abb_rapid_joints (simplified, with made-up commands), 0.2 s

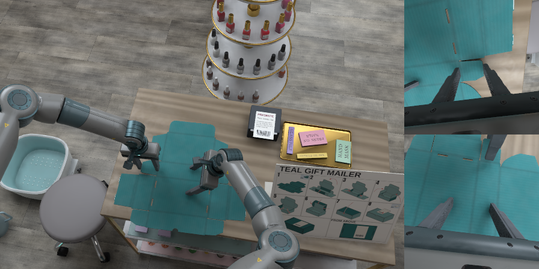R joints 72 32 -94 78 -73 60 -70, 633 -99 19, -14 48 -87, 96 28 0, 90. L joints 93 17 -124 90 -86 53 -94, 615 71 29, 1 -5 -100, -27 96 -5, 57. Torso joints 755. Base. Camera 192 -352 1339, 42 20 -88, 40 -92 -1
T_ROB_R: MoveAbsJ [71.5,32.2,-94.2,77.7,-73.3,59.7,-70.2], v10, fine, tool0;
T_ROB_R: g_MoveTo 90.0;
T_ROB_L: MoveAbsJ [92.8,17.1,-124.4,89.7,-86.2,53.4,-93.8], v10, fine, tool0;
T_ROB_L: g_MoveTo 57.4;
Set_torso [754.9];
Set_base [0.0,0.0,0.0];

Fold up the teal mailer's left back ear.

T_ROB_R: MoveAbsJ [70.2,31.5,-94.8,76.9,-74.1,58.5,-70.5], v60, fine, tool0;
T_ROB_L: MoveAbsJ [94.2,16.4,-122.9,89.4,-84.4,54.8,-94.3], v100, fine, tool0;
T_ROB_L: g_MoveTo 55.9;
Set_torso [753.5];
Set_base [0.1,-0.1,0.0];
